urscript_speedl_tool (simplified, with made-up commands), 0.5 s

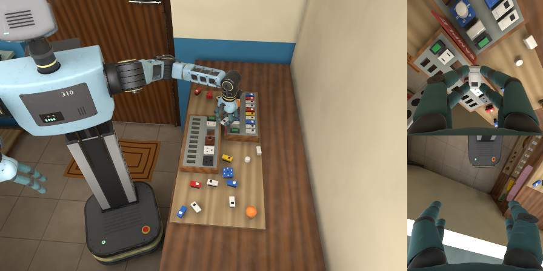R -505 705 412, 0 100 0, 95 0 30, 112, tips 19 -66 131, 19 66 131, -19 66 131, -19 -66 131. L 99 969 927, -4 100 1, 73 3 -68, 15, tips 18 15 130, 19 -16 131, -19 -16 130, -19 15 130. Base. Camera 1132, 0 76 65, 100 0 0

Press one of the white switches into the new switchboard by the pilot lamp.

right: speedl(in_tool([0.001, 0.000, 0.000, 0.00, 0.00, 0.00]), a=5)
right: rq_move(0)
right: set_thumb([0.000, 0.000, 0.000])
right: set_index([0.000, 0.000, 0.000])
right: set_middle([0.000, 0.000, 0.000])
right: set_ring([0.000, 0.000, 0.000])
left: speedl(in_tool([-0.055, -0.231, 0.051, 0.16, 0.03, 1.24]), a=5)
left: rq_move(254)
left: set_thumb([0.000, 0.000, 0.000])
left: set_index([0.000, 0.000, 0.000])
left: set_middle([0.000, 0.000, 0.000])
left: set_ring([0.000, 0.000, 0.000])
set_base([0.000, 0.000, 0.000])
